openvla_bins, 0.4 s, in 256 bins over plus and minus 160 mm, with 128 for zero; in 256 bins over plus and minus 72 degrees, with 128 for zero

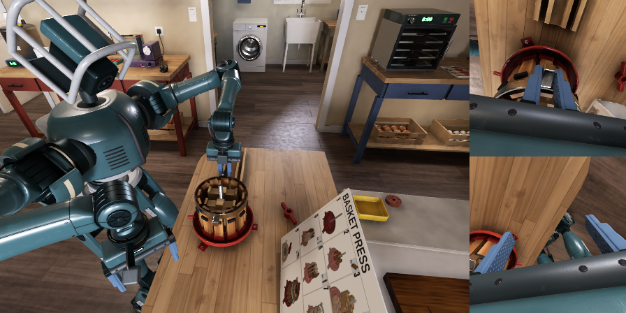R -185 243 513, 4 79 61, -83 36 -42, 106. L -33 61 840, 2 80 60, 99 5 -9, 17. Base. Camera 1504, -2 -79 -61

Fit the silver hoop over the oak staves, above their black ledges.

128 128 128 128 128 128 245 128 134 133 128 128 128 16 128 128 128
